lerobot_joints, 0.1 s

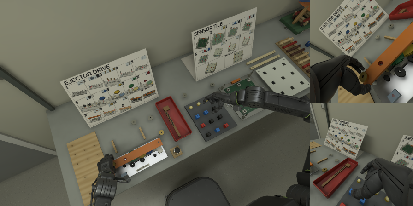R joints 102 63 -98 112 90 -44 51, 529 -159 163, -8 49 -87, 99 17 0, 32, tips 13 9 105, 12 70 105, 5 36 62, -8 34 56, -18 33 50. L joints 112 82 -119 115 69 -51 36, 498 358 80, 0 0 -100, -100 10 0, 39, tips 14 -14 104, 20 -65 105, 6 -65 105, -8 -34 53, -18 -33 49. Torso joints 640. Base. Camera 345 216 940, 37 -18 -91, -44 -90 0
{"right_j1.pos": 101.6, "right_j2.pos": 63.2, "right_j3.pos": -98.5, "right_j4.pos": 111.7, "right_j5.pos": 90.4, "right_j6.pos": -43.5, "right_j7.pos": 50.6, "right_grip.pos": 39, "right_thumb_x.pos": 12.9, "right_thumb_y.pos": 8.7, "right_thumb_z.pos": 104.5, "right_index_x.pos": 12.0, "right_index_y.pos": 69.6, "right_index_z.pos": 105.4, "right_middle_x.pos": 5.2, "right_middle_y.pos": 36.4, "right_middle_z.pos": 62.1, "right_ring_x.pos": -8.3, "right_ring_y.pos": 33.7, "right_ring_z.pos": 55.5, "right_little_x.pos": -18.0, "right_little_y.pos": 33.0, "right_little_z.pos": 49.7, "left_j1.pos": 112.4, "left_j2.pos": 81.5, "left_j3.pos": -118.6, "left_j4.pos": 114.8, "left_j5.pos": 69.5, "left_j6.pos": -50.8, "left_j7.pos": 35.5, "left_grip.pos": 49, "left_thumb_x.pos": 13.6, "left_thumb_y.pos": -13.5, "left_thumb_z.pos": 104.1, "left_index_x.pos": 19.9, "left_index_y.pos": -65.3, "left_index_z.pos": 105.5, "left_middle_x.pos": 5.6, "left_middle_y.pos": -65.4, "left_middle_z.pos": 105.4, "left_ring_x.pos": -8.0, "left_ring_y.pos": -33.5, "left_ring_z.pos": 53.3, "left_little_x.pos": -17.7, "left_little_y.pos": -32.6, "left_little_z.pos": 49.0, "t1.pos": 639.9, "forward.pos": 0.0, "left.pos": 0.0, "turn_left.pos": 0.0}

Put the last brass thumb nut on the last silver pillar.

{"right_j1.pos": 101.6, "right_j2.pos": 63.2, "right_j3.pos": -98.5, "right_j4.pos": 111.7, "right_j5.pos": 90.4, "right_j6.pos": -43.5, "right_j7.pos": 50.5, "right_grip.pos": 40, "right_thumb_x.pos": 13.0, "right_thumb_y.pos": 8.7, "right_thumb_z.pos": 104.6, "right_index_x.pos": 12.0, "right_index_y.pos": 69.7, "right_index_z.pos": 105.4, "right_middle_x.pos": 5.2, "right_middle_y.pos": 36.4, "right_middle_z.pos": 62.2, "right_ring_x.pos": -8.4, "right_ring_y.pos": 33.6, "right_ring_z.pos": 55.6, "right_little_x.pos": -17.7, "right_little_y.pos": 32.6, "right_little_z.pos": 49.3, "left_j1.pos": 113.6, "left_j2.pos": 80.0, "left_j3.pos": -117.2, "left_j4.pos": 115.8, "left_j5.pos": 70.2, "left_j6.pos": -53.3, "left_j7.pos": 37.4, "left_grip.pos": 49, "left_thumb_x.pos": 13.3, "left_thumb_y.pos": -13.3, "left_thumb_z.pos": 104.1, "left_index_x.pos": 19.9, "left_index_y.pos": -65.8, "left_index_z.pos": 105.4, "left_middle_x.pos": 5.1, "left_middle_y.pos": -66.1, "left_middle_z.pos": 105.3, "left_ring_x.pos": -8.0, "left_ring_y.pos": -33.5, "left_ring_z.pos": 55.3, "left_little_x.pos": -17.7, "left_little_y.pos": -32.6, "left_little_z.pos": 50.0, "t1.pos": 639.9, "forward.pos": 0.0, "left.pos": 0.0, "turn_left.pos": 0.0}
